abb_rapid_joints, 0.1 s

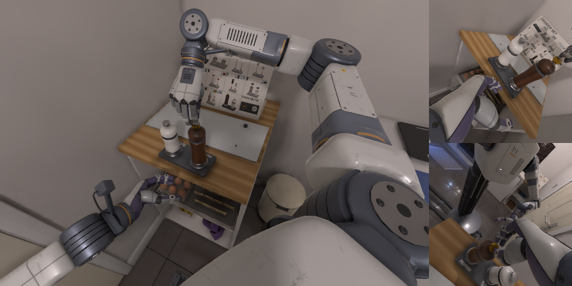R joints 99 55 -90 92 133 -97 -86, 466 -243 1089, 0 0 -100, -62 78 0, 9, tips 15 35 124, 24 59 125, 6 59 125, -10 40 66, -21 39 59. L joints 50 36 -81 124 28 -39 123, 394 -103 939, -25 -89 -38, -94 13 32, 72, tips 15 -4 125, 24 -90 125, 6 -90 125, -10 -40 66, -21 -39 59. Torso joints 702. Base. Head -37 47. Camera 114 -48 1413, 55 -41 -73, -60 -80 0
T_ROB_R: MoveAbsJ [99.5,54.8,-89.5,91.6,133.2,-97.1,-86.1], vmax, fine, tool0;
T_ROB_R: g_MoveTo 9.3;
T_ROB_R: Set_thumb [14.9,34.6,124.1];
T_ROB_R: Set_index [23.6,59.1,125.1];
T_ROB_R: Set_middle [6.2,58.7,124.8];
T_ROB_R: Set_ring [-9.7,40.2,65.7];
T_ROB_R: Set_little [-21.0,39.3,59.4];
T_ROB_L: MoveAbsJ [50.3,35.5,-81.4,123.9,28.0,-39.2,123.3], vmax, fine, tool0;
T_ROB_L: g_MoveTo 71.6;
T_ROB_L: Set_thumb [15.0,-3.6,124.7];
T_ROB_L: Set_index [23.8,-90.0,125.5];
T_ROB_L: Set_middle [6.0,-90.5,125.4];
T_ROB_L: Set_ring [-9.7,-40.2,66.2];
T_ROB_L: Set_little [-21.4,-39.0,59.3];
Set_torso [701.5];
Set_base [0.0,0.0,0.0];
Set_head [-37.0,47.0];

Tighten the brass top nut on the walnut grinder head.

T_ROB_R: g_MoveTo 9.5;
T_ROB_R: Set_thumb [15.1,34.6,124.1];
T_ROB_R: Set_index [23.3,59.1,125.0];
T_ROB_R: Set_middle [6.3,59.1,124.7];
T_ROB_R: Set_ring [-9.8,40.3,66.4];
T_ROB_R: Set_little [-21.5,39.3,60.0];
T_ROB_L: MoveAbsJ [45.4,29.2,-75.1,120.5,17.0,-37.3,126.5], vmax, fine, tool0;
T_ROB_L: g_MoveTo 71.9;
T_ROB_L: Set_thumb [15.1,-3.4,124.7];
T_ROB_L: Set_index [24.1,-90.0,125.4];
T_ROB_L: Set_middle [6.0,-90.9,125.4];
T_ROB_L: Set_ring [-9.7,-40.2,66.4];
T_ROB_L: Set_little [-20.9,-39.1,58.8];
